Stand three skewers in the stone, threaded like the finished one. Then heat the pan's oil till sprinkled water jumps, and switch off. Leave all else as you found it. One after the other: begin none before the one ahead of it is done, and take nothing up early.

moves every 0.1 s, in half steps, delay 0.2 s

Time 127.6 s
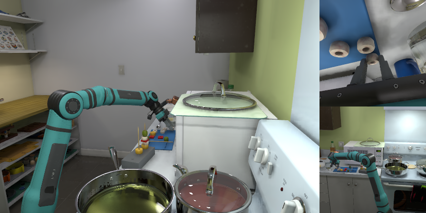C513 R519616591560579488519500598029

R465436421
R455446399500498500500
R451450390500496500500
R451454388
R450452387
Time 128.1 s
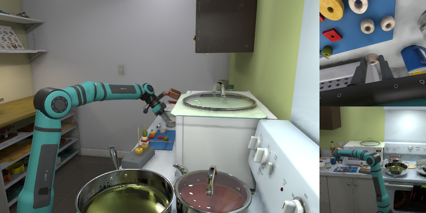C513 R512603574560579490517500599029

R451454388500498500500
R449454389500496500500
R448454387
R450452387
R451452388498498501500
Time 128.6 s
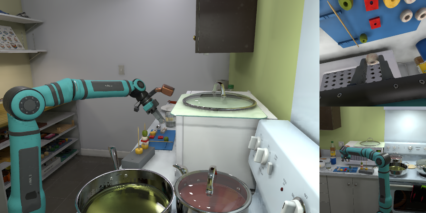C513 R502594552561579492514499599029

R451454388
R451454388500496500500
R450454387
R450454387499496498500
R451454388
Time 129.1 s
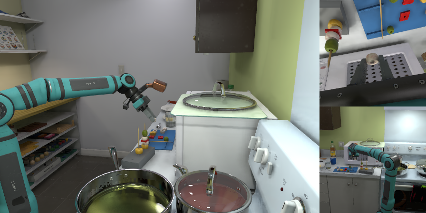C513 R490583524561579493512499599029

R452458392
R453462398500498500500
R458476409
R463488422
R474498442
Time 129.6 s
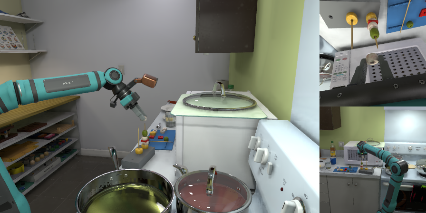C513 R480575501561579495509499600029

R481502458
R488500477
hold
hold
hold
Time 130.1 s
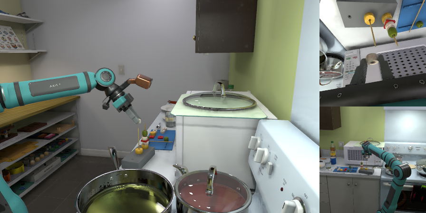C513 R476575492561579494510500600029

hold
hold
R498498501
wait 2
R500502511
R500506520
R501512522
R500516515
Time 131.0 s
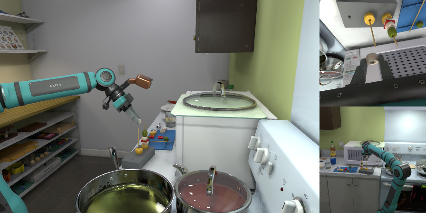C513 R477575494561579494510500600029

R500520509
R500520504
R498520501
R497522499
R496530500
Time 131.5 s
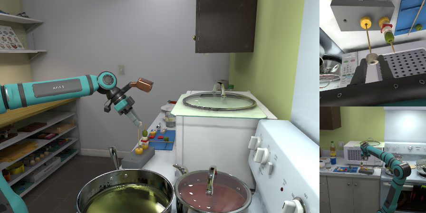C513 R477580496561579494510500600029

R496540500
R497554499
R497566499
R497574497
R495574498
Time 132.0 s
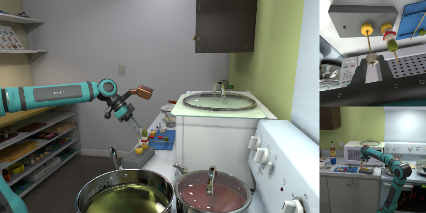C513 R477589496561579494510500600029

R495568498
R495558498
R496544500
R497528499
R498514501
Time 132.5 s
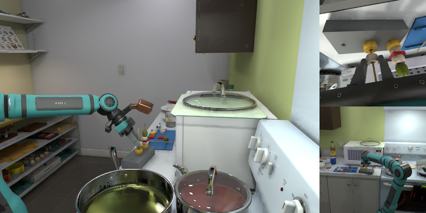C513 R476605495561579494510500600029

hold
hold
hold
R497498499500500500508
hold
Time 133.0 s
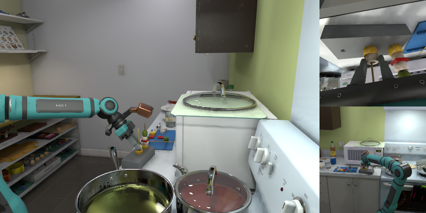C513 R476607495561579494510500600029

hold
hold
R498496501
R496486500
R490476502
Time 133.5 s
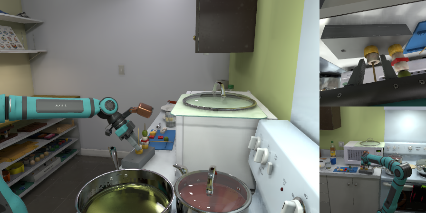C513 R476607495561579494510500600037

R470468502
R450466507
R435470511
R434476525
R459480555
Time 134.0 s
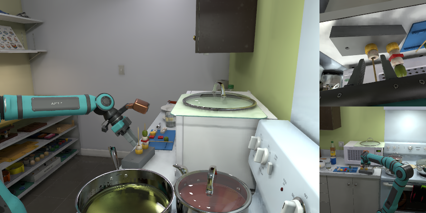C513 R469601496562579494510500600037

R491480587
R517480613
R528482621
R534486621500502500500
R541494617
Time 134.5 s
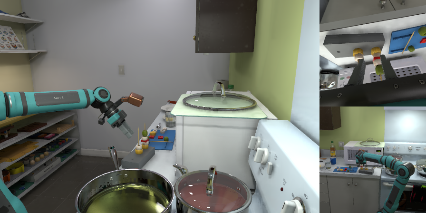C513 R467597514561579494510500600037

R552506613
R560516607
R569526596
R577532589
R582538582
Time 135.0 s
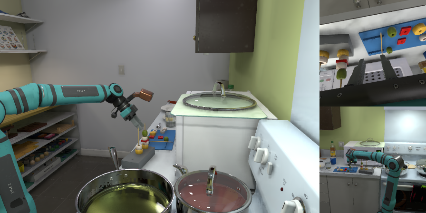C513 R479599539561579493511500599037

R583538579
R576538573502502499500
R568532564
R550524548
R533514531
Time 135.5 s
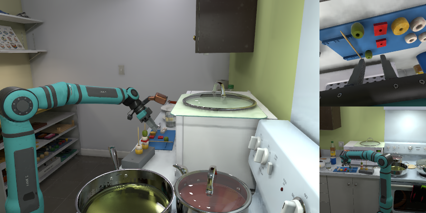C513 R497608557561579493512500599037

R515504513
hold
hold
hold
hold
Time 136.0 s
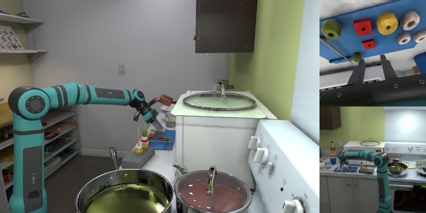C513 R501610562561579493512500599037

hold
hold
R498496496
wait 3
R497508499
R497522499
R497538499
R499544498500498500500
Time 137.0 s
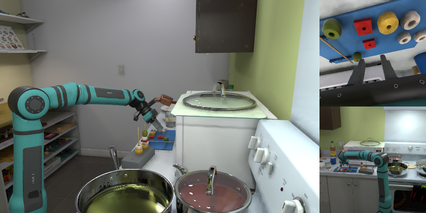C513 R501611561561579493512500599037

R499538498
R498528496
R497514497
hold
R497498499
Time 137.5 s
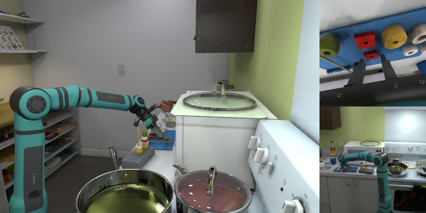C513 R501620561561579493511500599037

hold
hold
R499496498500500500490
hold
hold
R497498499
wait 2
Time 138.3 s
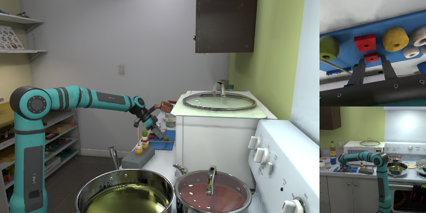C513 R501620561561579493511500599029

hold
hold
R498486496500500500493
R498470496
R496442491500502500500
R493422484
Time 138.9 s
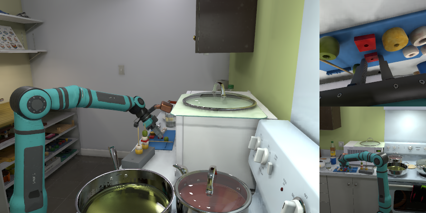C513 R501618561561579493511500599027

R483410462500504500500
R475404439500508500500
R469404420500510500500
R467402412500512500500
R465406406500512500500
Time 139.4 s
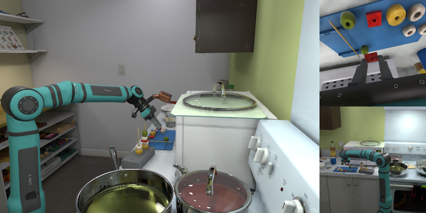C513 R498600552561579491515500599026

R463410403500512500500
R459420398499512498500
R458430392499514498500
R455446384497516499500
R453460379498516501500
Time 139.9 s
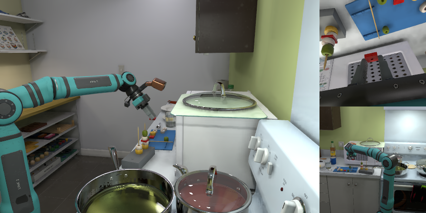C513 R490581530560579486524499597026

R454472381498514501500
R456478386500512500500
R462486399500510500500
R466494414
R473500435
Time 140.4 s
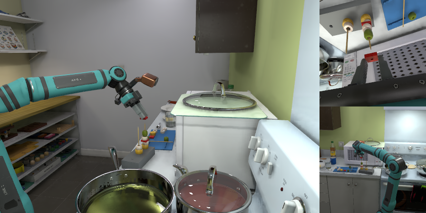C513 R481575505558579480534499594026

R480502454
R489500474
hold
hold
hold
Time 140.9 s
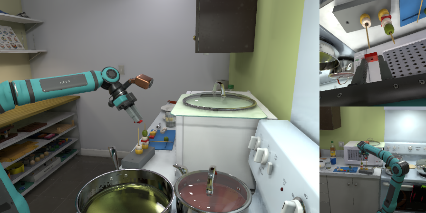C513 R477575495558579479535500594026

hold
hold
hold
R496498502
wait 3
R498510496
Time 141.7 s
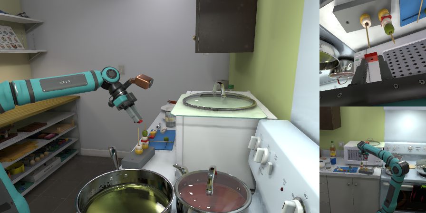C513 R477575495558579479535500594026

R498520495
R498526495
R497524497
R497524499
R497522499
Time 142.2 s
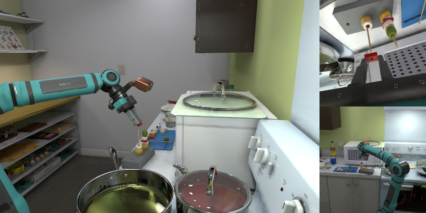C513 R477579494558579479535500594026

R498520501
R498518501
hold
hold
R502510499
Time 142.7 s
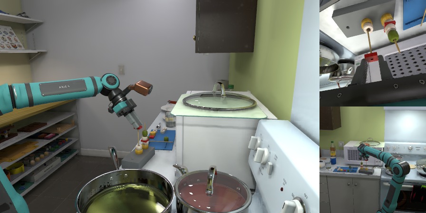C513 R476583494558578479535499594026

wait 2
R500520500
R500532500
R500544500
R500552500
R500554500
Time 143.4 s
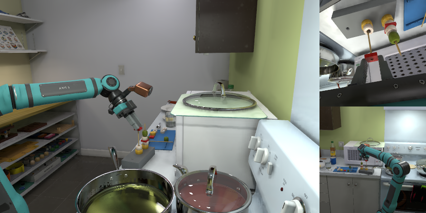C513 R476585494558578479535499594027

R500556500
R500556500
R500554500
R498552501
R500550500
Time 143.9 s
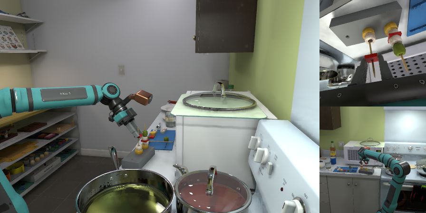C513 R476595494558578479535499594027

R501544502
R502538499
R500526500
hold
hold
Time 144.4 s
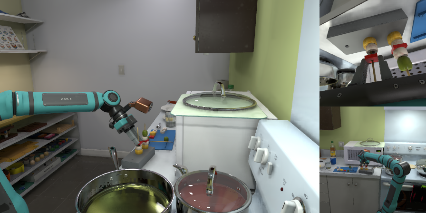C513 R476602494558578479535499594027

hold
R502514499
R502518499
hold
hold
hold
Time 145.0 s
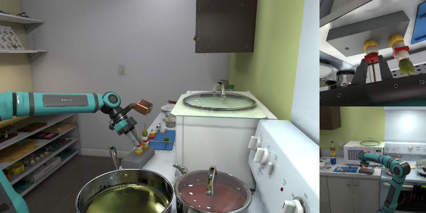C513 R476603494558578479535499594027

R500504500499500503510
R500500500
R499494503
R493484503500500500500
R474474510
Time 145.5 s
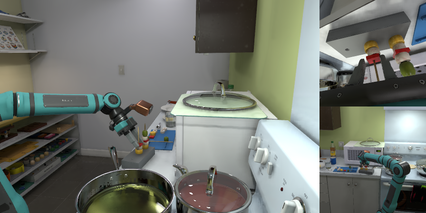C513 R476604494558579478535500594036

R453470517
R439474529500502500500
R443482545500504500500
R477496567500512500500
R516506589501520502500
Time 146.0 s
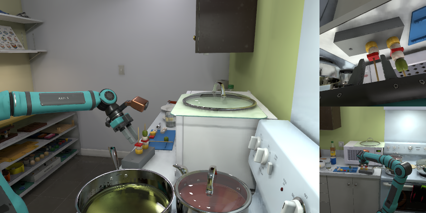C513 R468599498558579478536500593037

R545514607501526502500
R554516612501528502500
R554516612500526500500
R553514610500526500500
R551514611500526500500
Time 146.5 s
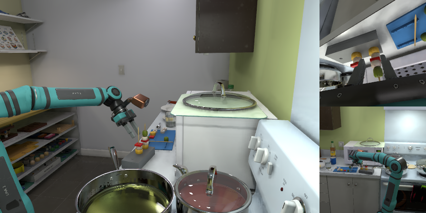C513 R474601519553579469551500586037

R553514610500528500500
R552514608500528500500
R552514608500526500500
R552514608500526500500
R551512609500526500500
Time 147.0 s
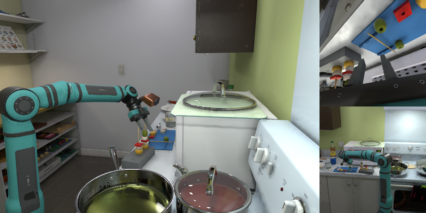C513 R486605544545579458568500574037

R551512609500528500500
R550512607500526500500
R549512601500524500500
R542512591500522500500
R532508567501518497500
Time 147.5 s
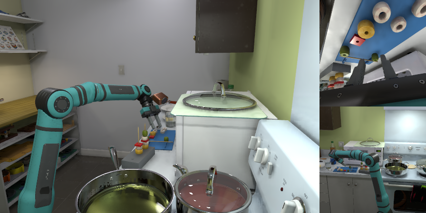C513 R497608569535579450581500558037

R519504544501512497500
R509500520
hold
hold
hold
